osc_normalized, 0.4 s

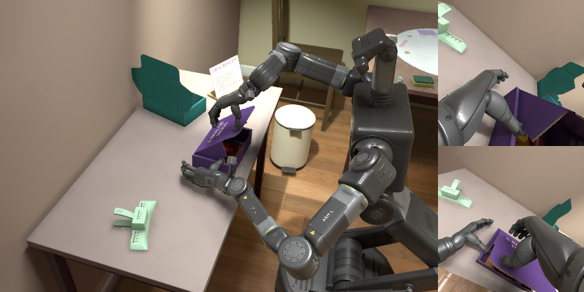R 525 68 1003, 3 15 -99, 100 -4 3, 56, tips 16 12 124, 21 83 125, 4 82 125, -12 83 122, -27 85 110. L 592 111 864, 37 -91 -20, -92 -39 7, 96, tips 19 22 117, 21 -115 119, 4 -115 120, -12 -116 116, -28 -113 96. Base. Camera 269 1179 1861, 18 -75 -64, -97 -25 2

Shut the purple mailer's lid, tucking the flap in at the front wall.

[-0.032, 0.007, -0.226, -0.193, -0.189, -0.016, -0.21, -0.007, -0.003, -0.001, 0.000, 0.000, 0.000, 0.000, 0.000, 0.000, 0.000, 0.000, 0.000, 0.000, 0.000, 0.000, -0.004, 0.001, 0.003, 0.000, 0.000, 0.000, -1.00, -0.012, -0.003, -0.006, 0.000, 0.000, 0.000, 0.000, 0.000, 0.000, 0.000, 0.000, 0.000, 0.000, 0.000, 0.000, 0.000, 0.000, 0.000]
